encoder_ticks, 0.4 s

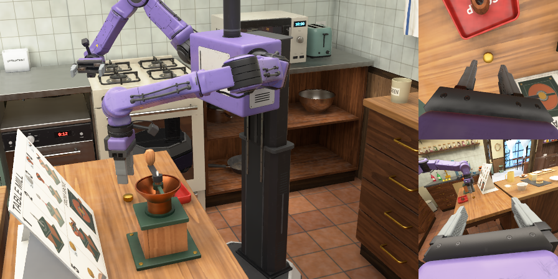R joints 151 27 -38 105 113 -118 74, 467 -367 242, 48 88 -7, 88 -48 1, 94. L joints 107 39 63 80 79 92 149, 585 238 81, -1 1 -100, 65 76 0, 46. Torso joints 766. Base. Camera 1027 1376 650, -50 -79 -36, -84 54 -2
3771,2356,1611,3247,3335,705,2887,94,3265,2487,2762,2958,2942,3098,3738,46,766,0,0,2048

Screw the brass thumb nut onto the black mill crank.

3771,2356,1612,3246,3335,705,2887,94,3251,2494,2765,2960,2943,3078,3756,46,766,0,0,2048
